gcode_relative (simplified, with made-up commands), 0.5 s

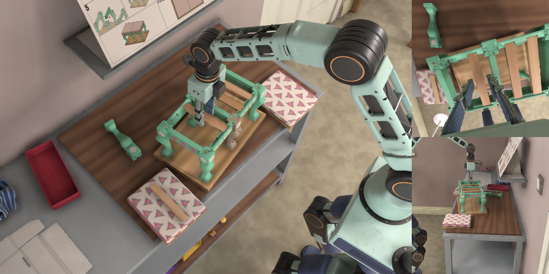R 573 49 978, 1 1 -100, -1 -100 -1, 38. Base. Camera 200 617 1966, 28 -44 -85, -82 -57 2

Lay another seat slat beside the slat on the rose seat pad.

G91 G1 X0.1 Y0.0 Z-0.4 A0.0 B0.0 C0.0 S0.0
